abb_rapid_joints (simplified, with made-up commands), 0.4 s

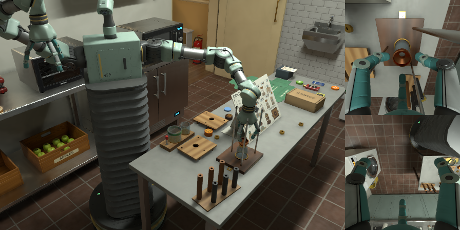R joints -29 134 68 100 -97 136 91, 365 -266 607, 0 0 -100, 0 100 0, 142, tips 0 -82 147, 71 41 147, -71 41 147. L joints 82 71 -102 72 -111 84 37, 450 583 153, -1 0 -100, 48 88 0, 63, tips 0 40 146, 34 -20 146, -34 -20 147. Torso joints 485. Base. Camera 1528 -109 1001, -83 24 -51, 28 96 -1
T_ROB_R: MoveAbsJ [-29.1,133.9,68.0,99.8,-97.0,135.9,91.2], v10, fine, tool0;
T_ROB_R: g_MoveTo 142.1;
T_ROB_R: Set_thumb [0.0,-81.8,146.7];
T_ROB_R: Set_index [70.7,40.8,146.7];
T_ROB_R: Set_middle [-70.7,40.8,146.7];
T_ROB_L: MoveAbsJ [81.7,71.0,-101.7,71.8,-110.8,83.8,37.4], v10, fine, tool0;
T_ROB_L: g_MoveTo 63.4;
T_ROB_L: Set_thumb [0.0,39.5,146.4];
T_ROB_L: Set_index [34.3,-19.9,146.2];
T_ROB_L: Set_middle [-34.4,-20.2,146.8];
Set_torso [484.6];
Set_base [0.0,0.0,0.0];

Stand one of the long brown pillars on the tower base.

T_ROB_L: MoveAbsJ [98.0,73.9,-101.7,76.2,-120.2,105.0,30.0], v300, fine, tool0;
T_ROB_L: g_MoveTo 63.7;
T_ROB_L: Set_thumb [0.0,39.2,146.3];
T_ROB_L: Set_index [34.2,-19.6,146.2];
T_ROB_L: Set_middle [-34.6,-20.5,146.7];
